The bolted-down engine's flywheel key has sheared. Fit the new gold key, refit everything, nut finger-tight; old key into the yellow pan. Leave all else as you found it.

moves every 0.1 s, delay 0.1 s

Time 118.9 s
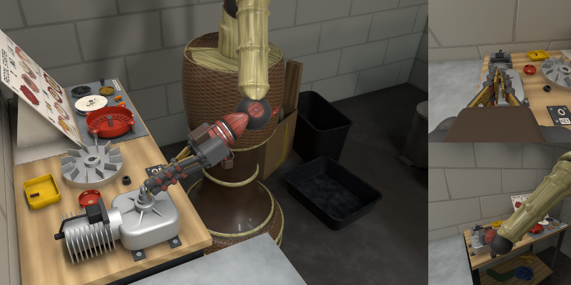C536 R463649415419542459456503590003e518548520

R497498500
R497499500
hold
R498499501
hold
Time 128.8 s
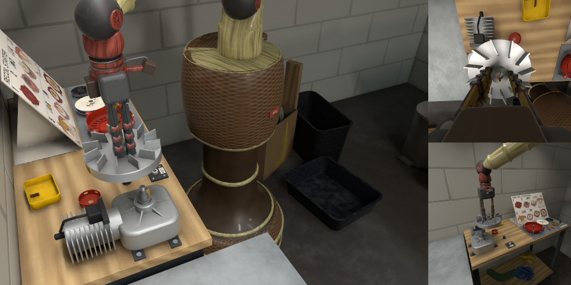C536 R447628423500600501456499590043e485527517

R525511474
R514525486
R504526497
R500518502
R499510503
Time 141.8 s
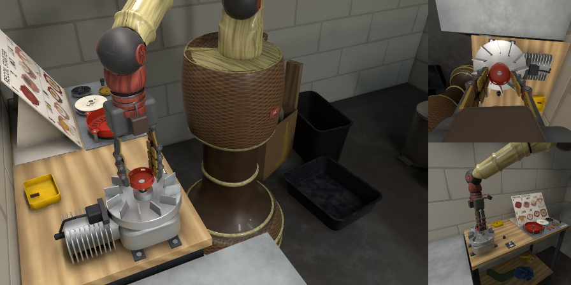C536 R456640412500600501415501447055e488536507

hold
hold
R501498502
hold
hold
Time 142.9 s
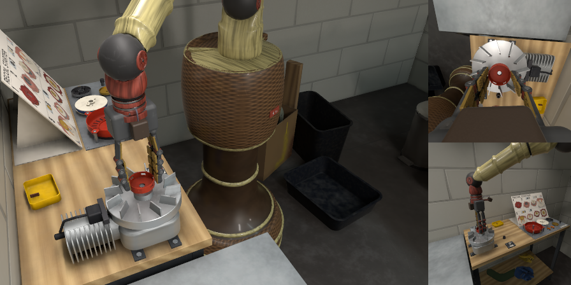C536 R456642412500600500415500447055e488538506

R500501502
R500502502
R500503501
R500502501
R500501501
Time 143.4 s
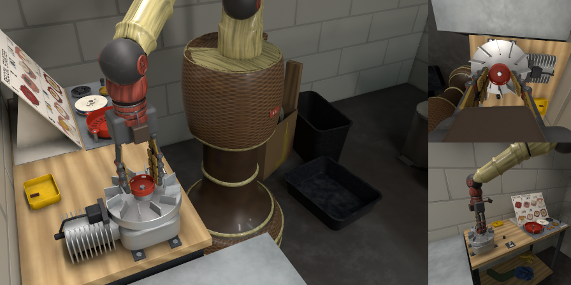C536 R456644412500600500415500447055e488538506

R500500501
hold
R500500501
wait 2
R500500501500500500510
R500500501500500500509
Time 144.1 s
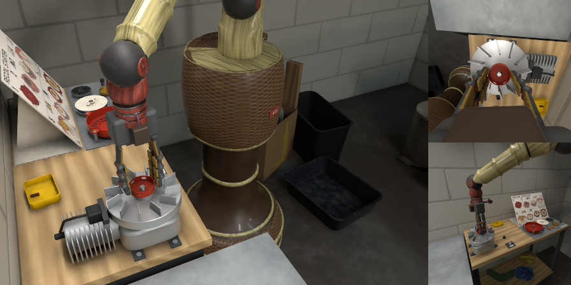C536 R456645412500600500415500447055e488539506

hold
hold
hold
hold
hold
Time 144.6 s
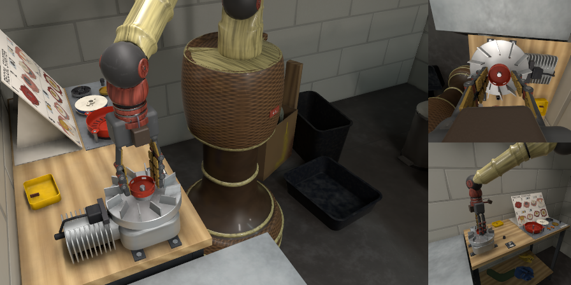C536 R456646412500600500415500447062e488539505

hold
R500494503
R500489502
R500483501
R500477501
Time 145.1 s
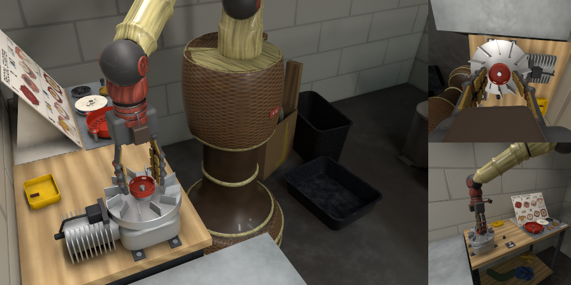C536 R456644412500600500415500447064e488538506

R496477509500495500500
R490480521500486500500
R485487533500477499500
R481492540500471499500
R479497543500469500500
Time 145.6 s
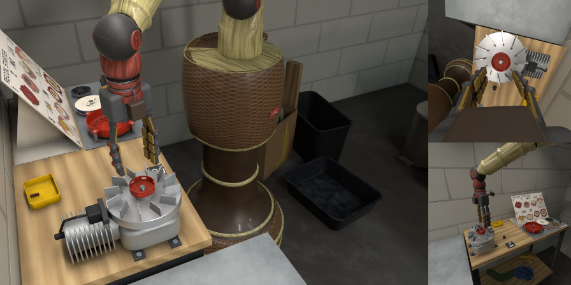C536 R452634420500600500427500431064e488530513

R479499543500469500500
R480498542500469500500
R479498543501469500500
R481505539501472500500
R486517530500478500500
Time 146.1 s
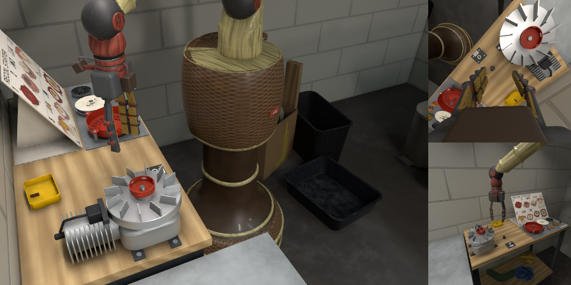C536 R441634442500600499478499402064e484520527

R492532519501486500500
R496542508
R500547502
R501544501
R501536502
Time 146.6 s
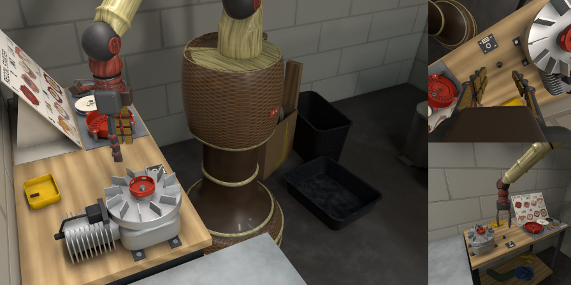C536 R436653450500600501500501400064e480525526

R500526503
R500514502
R500505501499500500500
hold
hold
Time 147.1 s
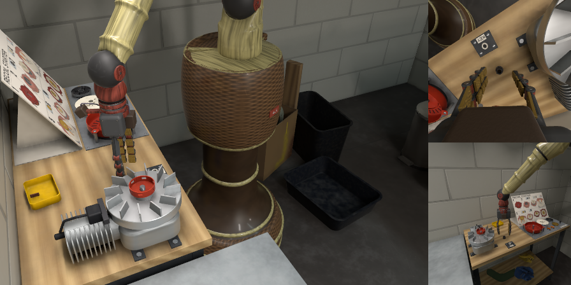C536 R436666451500600500500500400064e477531522

hold
hold
R499503502500495500465
R498507503500490500500
R498511503500489500500
R499512502499492500500
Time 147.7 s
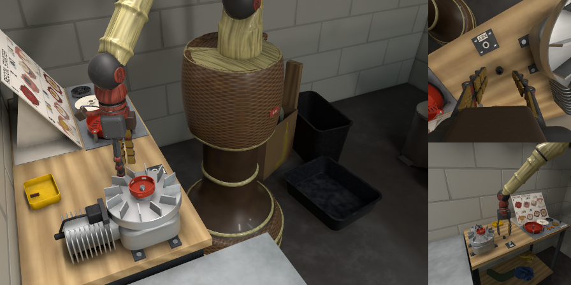C536 R436668451500600500508500400064e477533521

R500511502499496500500
R500507502
R500502501
R500500501
hold
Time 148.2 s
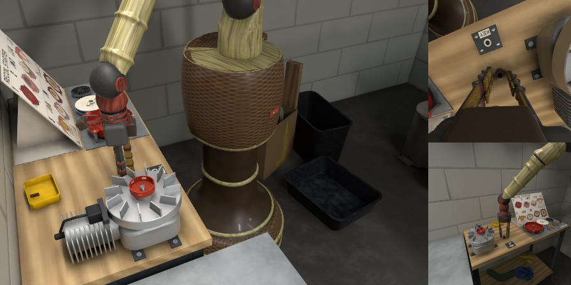C536 R436673451500600500515500401032e476535520

hold
R500498502500500500480
hold
hold
R500498501
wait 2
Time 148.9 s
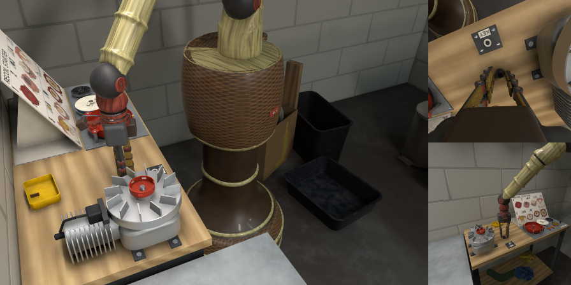C536 R436673451500600500515500401026e476535520

hold
hold
hold
hold
R500497501
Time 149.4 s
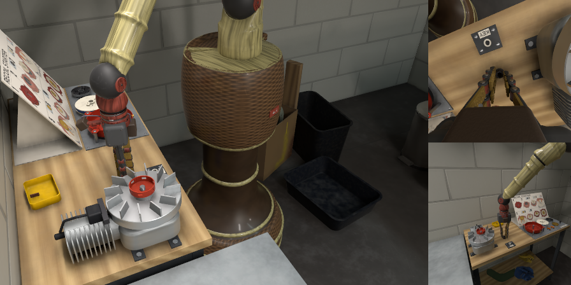C536 R436673451500600500515500401018e476535520

R500492501
R500484501
R499474501
R499465502
R500456502
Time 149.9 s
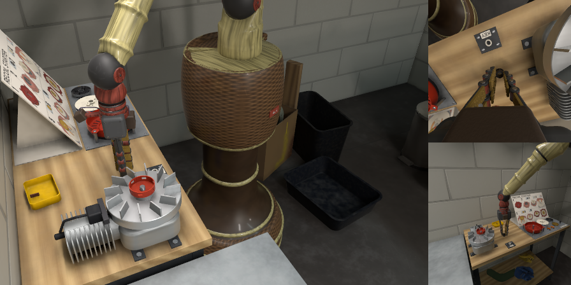C536 R435666451500600499515499401018e477532522

R500450501
R500448500
R500449500
R503452495501497500500
R507458487501493500500
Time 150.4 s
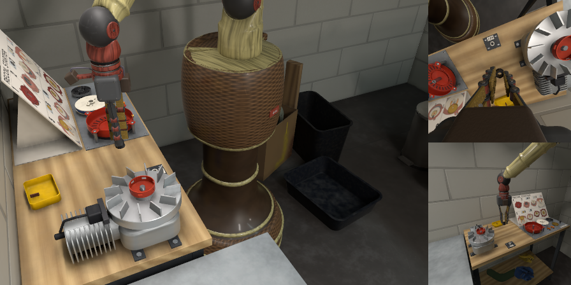C536 R436640451500600499516499401018e482520530

R514474474501485499500
R519490463500477499500
R522499456499474500500
R523499456499474500500
R524497457499474500500
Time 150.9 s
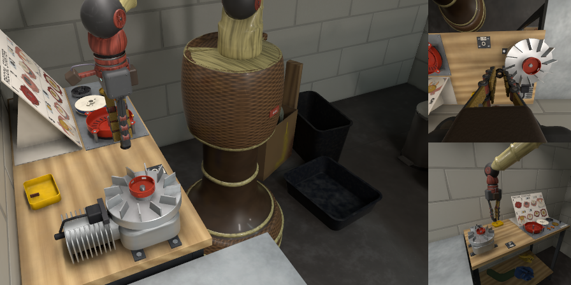C536 R445631433500600501549501413018e485522523

R523499459499474499500
R520505464499478499500
R515512471499482499500
R508517484498490500500
R503517497498497500500
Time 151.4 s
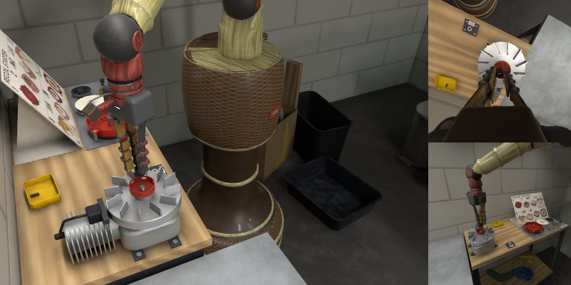C536 R456635413500600501580501440018e488534508

R500509503499500500500
R499501503
hold
hold
hold
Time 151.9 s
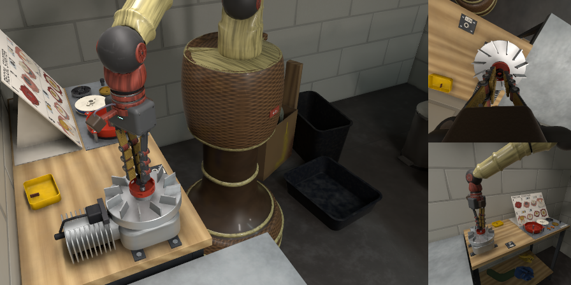C536 R456639412500600500580500440018e488536507

hold
hold
R500500503500493500500
R500502503500487500500
R500504502499491500500
R500504501
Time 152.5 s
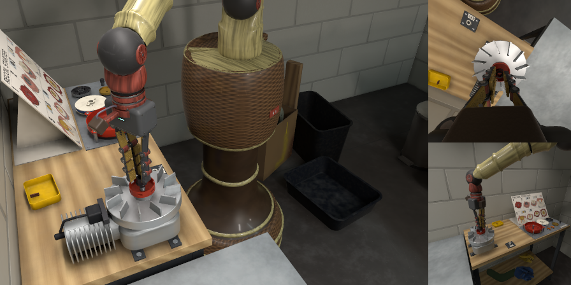C536 R456640413500600500586500448018e488536507

R500503502
R500502502
R500501502
R500500502501500500500
R500500502
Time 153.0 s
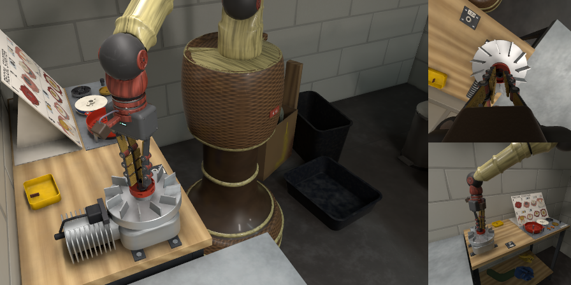C536 R456642412500600499587500450018e488537507

R500500502500501500500
R500501502500509500500
R500500502501521500500
R500500502501536500500
R500500502500548500500
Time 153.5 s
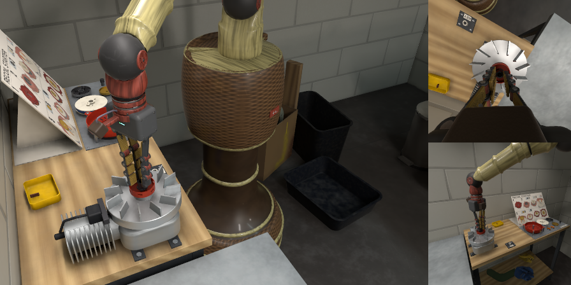C536 R456642412500600500578500438018e488537506

R500500502500554500500
R500500502501555500500
R500500502501555501500
R500500502501555501500
R500500502501555500500
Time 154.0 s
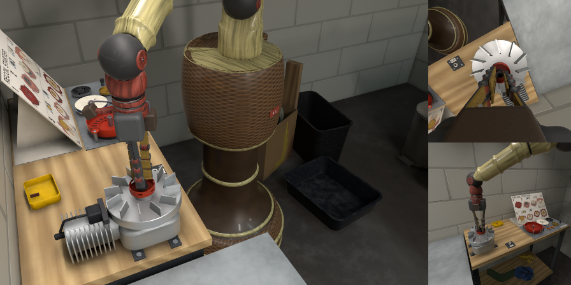C536 R456642413500600500494500400018e488537507

R500500501500555500500
R500500501500555500500
R500500501501555500500
R500500501501556500500
R500500501500556500500
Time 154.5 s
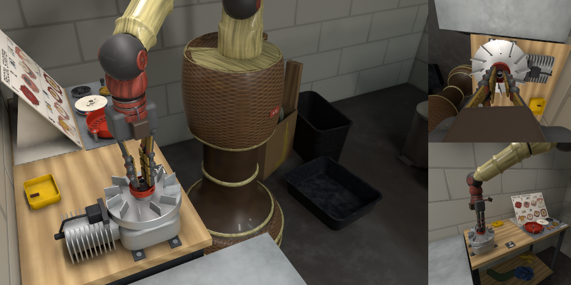C536 R456642413500600500412500453018e488537506

R499500501500555501500
R499500501500555501500
R499500501500555501500
R499500502500555501500
R499500502500555501500
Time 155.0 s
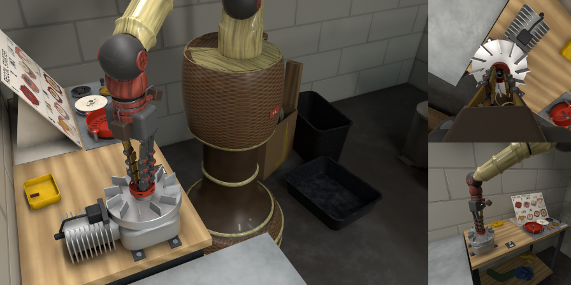C536 R456642413500600500414500551018e488537506

R499500502500555501500
R499500502500555501500
R499500502501556501500
R499500502501556501500
R499500502501555501500
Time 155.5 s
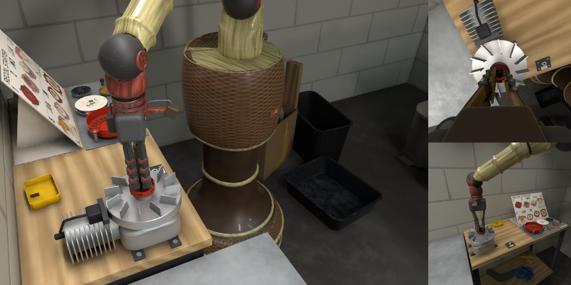C536 R456642412500600500500500600018e488537506

R499500502500555501500
R499500502500555501500
R499500502501555501500
R499500502501555501500
R500500503501555501500
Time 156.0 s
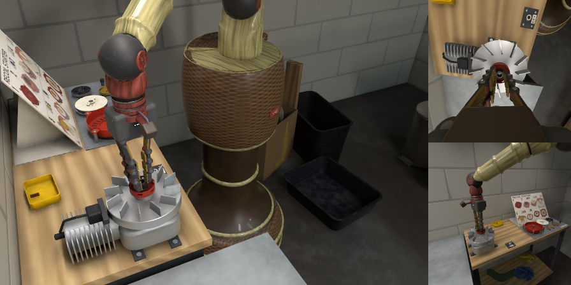C536 R456642412500600500585500552018e488537506

R500500503500552501500
R500500503500533501500
Re499511497
R500499502501502500500
hold
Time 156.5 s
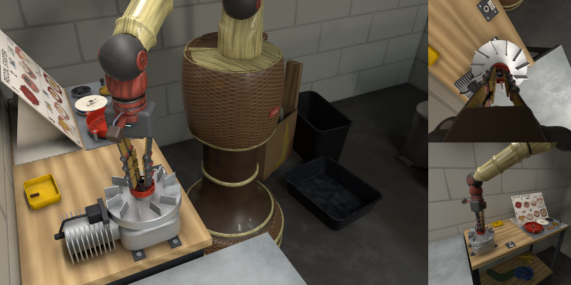C536 R456642412500600499599500485018e488537507

hold
R500500503500500500510
R500500503500500500508
hold
hold
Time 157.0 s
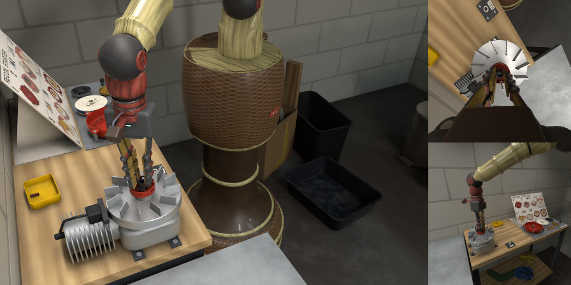C536 R456642412500600499599500485018e488537507

hold
hold
R500498501500496500500
R500497501500478500500
R500496501500458500500
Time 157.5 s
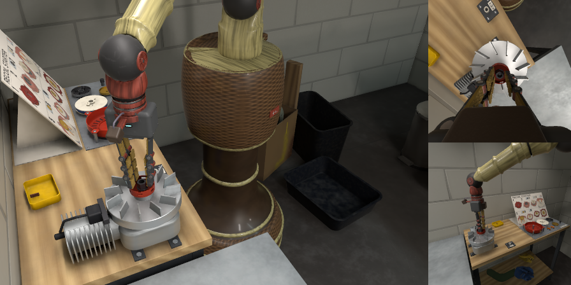C536 R456643413500600500599500487026e488537507

R500496501500448500500
R500496501499447500500
R500497502499447499500
R500498502500446499500
R499499502500446500500
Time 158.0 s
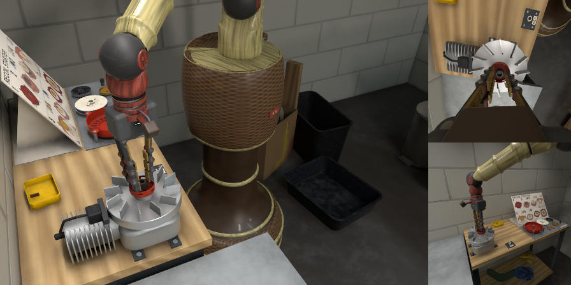C536 R456642413500600500571500570026e488537507

R500499501500447500500
R500498502500447500500
R500498502500447499500
R500498502500446499500
R500498502499446500500
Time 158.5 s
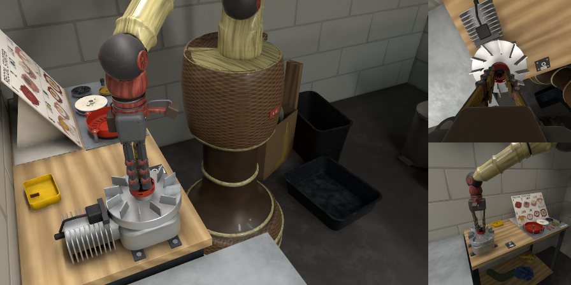C536 R456642413500600500479500598026e488537507

R500498502499447500500
R500497502500447500500
R500498501500447500500
R500499501500446499500
R500499502500446499500
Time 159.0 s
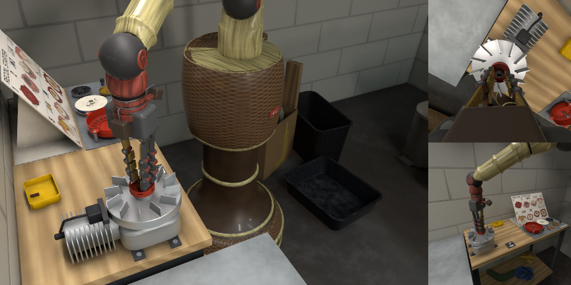C536 R456642413500600500406500535026e488537507

R499498502500447500500
R500497502499447500500
R501497501499446500500
R500498501500446500500
R500499501500447500500
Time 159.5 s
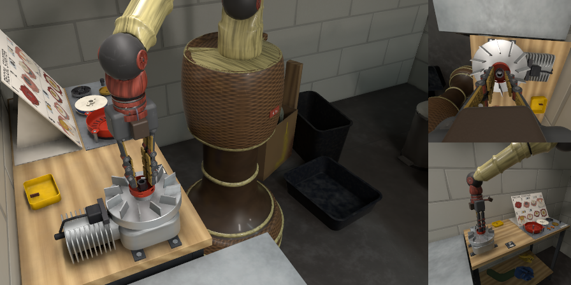C536 R456642413500600500421500439026e488537507

R500499502500447499500
R500498502500447499500
R499498502499447500500
R500498502499450500500
R500498502500469500500
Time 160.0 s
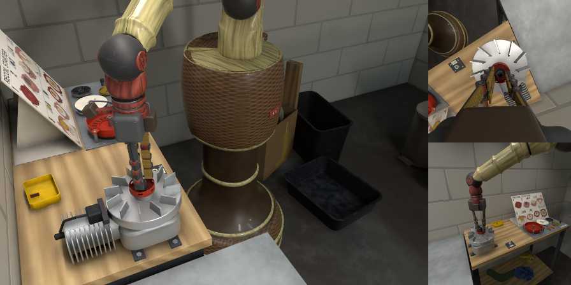C536 R456642413500600500509500400026e488537506

R500499501500489500500
R500499501
hold
R500497502500500500483
hold
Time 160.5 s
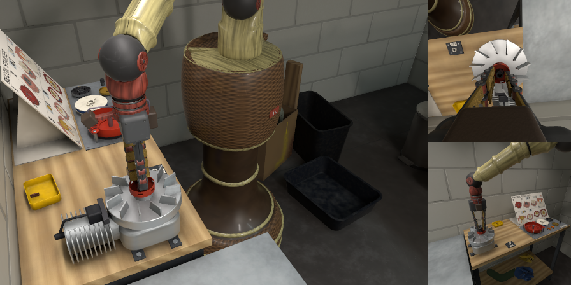C536 R456642413500600500536500407026e488537506

hold
hold
hold
hold
hold
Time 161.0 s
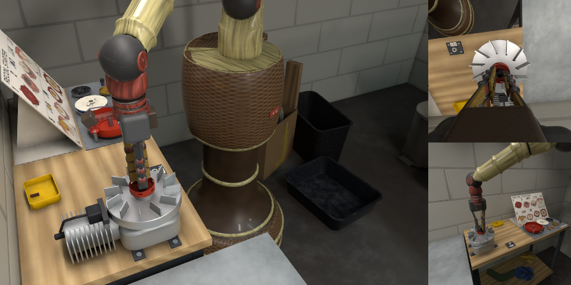C536 R456642412500600500537500407019e488537506

hold
hold
R500498502
R500498502499504500500
R500498502500523500500
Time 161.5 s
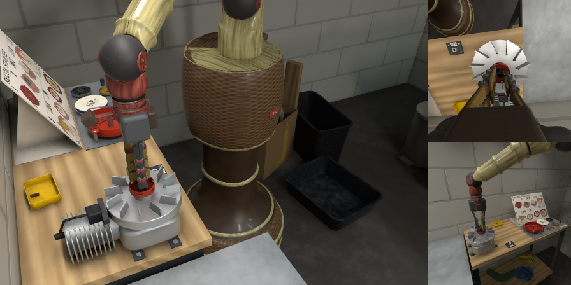C536 R456642412500600500536500407018e488537506

R500498502500542500500
R500498502500551500500
R500498502500553500500
R500498502500554500500
R500498502500554500500
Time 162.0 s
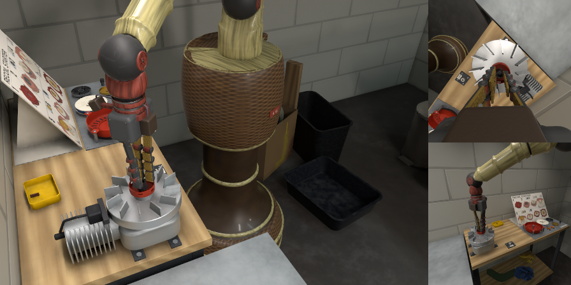C536 R456642413500600500456500410018e488537507

R500498502500553501500
R500498502501553501500
R500498502501554500500
R500498502500554500500
R500498502500553500500
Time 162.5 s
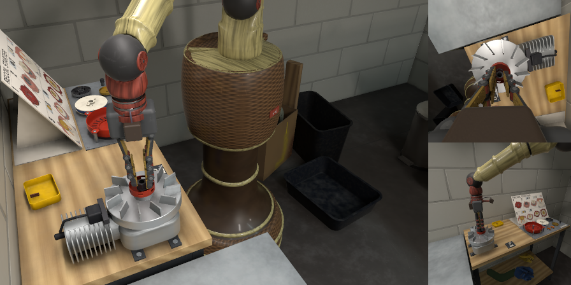C536 R456642413500600500401500490018e488537507

R500498502500553500500
R499498502500554500500
R499498502501554500500
R499498502501554501500
R500498502501553501500
